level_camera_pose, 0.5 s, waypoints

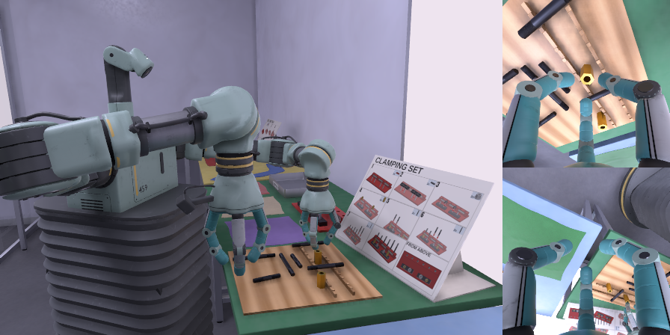R -30 276 577, 0 100 0, -9 0 100, 40, tips 0 -29 147, 24 14 147, -24 14 147. L 171 414 963, 0 100 0, 99 0 14, 36, tips 0 26 146, 23 -13 147, -22 -13 146. Base. Camera 486, -1 20 98, 100 3 0
R492569394500600500491500600040t500500500i500500500m500500500 L543603491500600500599500514036t500500500i500500500m500500500 B500500500

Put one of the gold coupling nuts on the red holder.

L543612490500600500599500512035t500500501
